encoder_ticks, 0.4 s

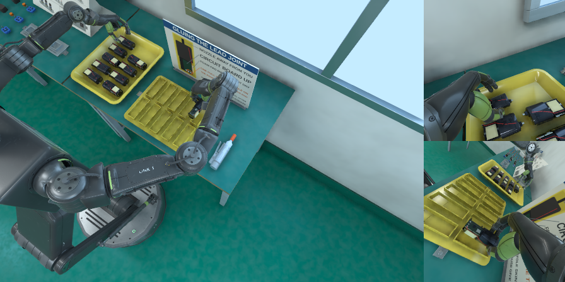R joints 75 40 -73 56 112 -81 -78, 565 -254 886, -1 -1 -100, 2 100 -1, 27, tips 15 25 124, 24 67 126, 6 67 125, -10 42 56, -22 42 51. L joints 55 37 -42 64 68 -56 19, 660 261 874, 1 -42 -91, -100 -2 -1, 48, tips 15 -15 125, 24 -78 125, 6 -78 125, -10 -40 66, -22 -39 59. Torso joints 393. Base. Camera 145 -580 1797, 30 20 -93, 55 -84 0
2903,2505,1215,2684,3323,1129,1164,27,15,25,124,24,67,126,6,67,125,-10,42,56,-22,42,51,2676,2475,1571,2779,2816,1411,2260,48,15,-15,125,24,-78,125,6,-78,125,-10,-40,66,-22,-39,59,393,0,0,2048

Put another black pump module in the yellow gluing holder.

2883,2504,1217,2656,3327,1129,1092,12,16,41,120,22,59,123,6,59,122,-10,42,56,-21,41,52,2673,2464,1573,2746,2824,1421,2238,49,15,-15,124,24,-78,125,6,-78,125,-10,-40,66,-21,-39,59,394,0,0,2048
